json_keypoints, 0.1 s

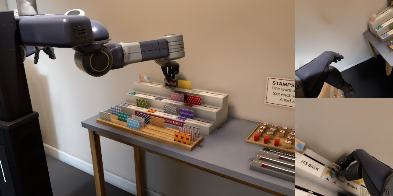R 706 -196 175, 18 -4 -98, 96 -19 18, 0, tips 15 38 125, 24 52 126, 7 53 126, -10 41 61, -21 40 55. L 372 350 320, 0 0 -100, -100 0 0, 96, tips 15 12 123, 21 -106 124, 4 -106 125, -13 -107 122, -28 -104 102. Base. Camera -626 -808 589, 82 47 -33, 48 -88 -5
{"right": {"points": [684.1, -191.1, 292.9, 695.9, -194.1, 173.1, 715.2, -197.9, 176.8], "thumb": [15.4, 38.0, 124.5], "index": [24.3, 52.3, 125.9], "middle": [7.0, 53.4, 125.9], "ring": [-9.5, 40.9, 60.9], "little": [-21.3, 40.0, 54.7]}, "left": {"points": [372.4, 349.8, 439.9, 314.0, 350.0, 320.1, 430.0, 349.9, 319.7], "thumb": [15.1, 12.0, 123.1], "index": [21.1, -105.7, 124.2], "middle": [4.0, -106.2, 125.3], "ring": [-12.5, -106.9, 121.5], "little": [-28.1, -104.4, 102.2]}, "base": [0.0, 0.0, 0.000]}

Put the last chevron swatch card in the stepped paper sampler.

{"right": {"points": [682.3, -191.0, 296.0, 691.9, -193.6, 175.7, 715.7, -198.3, 180.3], "thumb": [15.4, 35.0, 124.5], "index": [24.3, 55.3, 125.9], "middle": [7.0, 56.4, 125.9], "ring": [-9.6, 41.0, 60.8], "little": [-21.1, 40.0, 54.5]}, "left": {"points": [372.1, 349.6, 440.0, 313.7, 349.9, 320.2, 429.7, 349.9, 319.8]}}
